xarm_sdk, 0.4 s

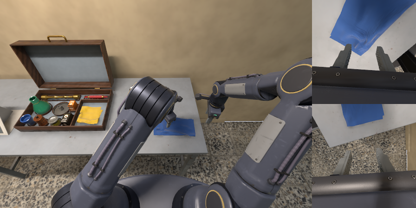R 467 -283 157, 3 0 -100, 98 -18 3, 50. L 469 -54 102, 2 1 -100, -84 -54 -3, 51. Base. Head 0 52. Camera 49 -2 800, 62 0 -79, 0 -100 0
right.set_servo_cartesian([466.8, -283.5, 157.1, 178.3, -0.1, 79.4])
right.set_gripper_position(383)
left.set_servo_cartesian([469.3, -53.9, 102.2, -178.5, -0.4, -57.0])
left.set_gripper_position(391)
base.move(0.0, 0.0, 0.0)
head.move(0.0, 51.6)

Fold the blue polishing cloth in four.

right.set_servo_cartesian([461.9, -298.0, 166.2, 178.8, -0.2, 74.3])
left.set_servo_cartesian([476.3, -72.3, 93.9, -179.2, -0.2, -41.0])
left.set_gripper_position(414)
base.move(0.0, -0.1, 0.0)
